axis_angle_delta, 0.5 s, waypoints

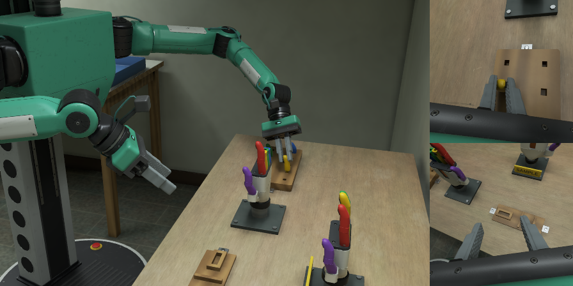R 663 -280 1007, 50 49 -71, 70 -71 0, 58. L 696 262 845, 43 -53 -73, -90 -23 -36, 15. Base. Camera 1161 -931 1431, -47 79 -39, 86 51 1

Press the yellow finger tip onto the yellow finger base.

right position: 0.0 0.0 0.0
left position: 0.2 -2.9 10.1; rotation: -0.04 -0.99 0.10 0.1; gripper: 0.0
base: 0.0 0.0 0.0
